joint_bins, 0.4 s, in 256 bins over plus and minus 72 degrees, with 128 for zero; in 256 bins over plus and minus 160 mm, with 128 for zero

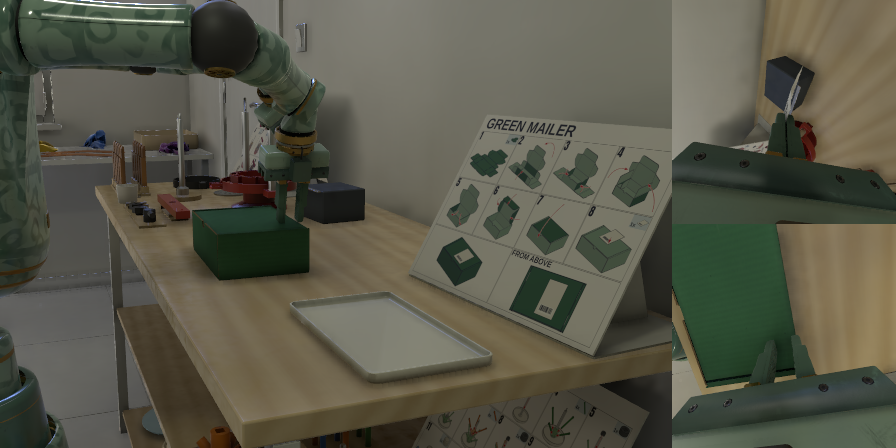R joints 99 24 -106 82 122 -73 -16, 545 -77 94, 0 24 -97, 100 1 0, 22. L joints 98 27 -94 80 81 -108 13, 670 235 199, 52 45 -72, -79 -6 -61, 0. Torso joints 304. Base. Camera 150 -1299 332, 36 91 -19, 93 -37 0

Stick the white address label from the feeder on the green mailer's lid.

129 129 129 129 129 127 128 51 132 119 122 154 145 103 169 1 129 128 128 128
